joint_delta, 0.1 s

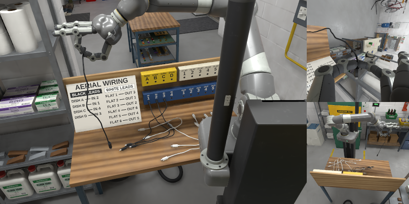R joints 2 53 107 101 -67 51 -10, 226 620 592, -20 77 -60, -15 58 80, 0, tips 0 -14 158, 30 116 164, 0 8 161, -30 116 164. Torso joints 882. Base. Camera -558 301 944, 80 7 -59, 5 -100 -4

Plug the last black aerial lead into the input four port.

R499504502497503506491500t500506497i500498502m500492495r500496502 B500500500
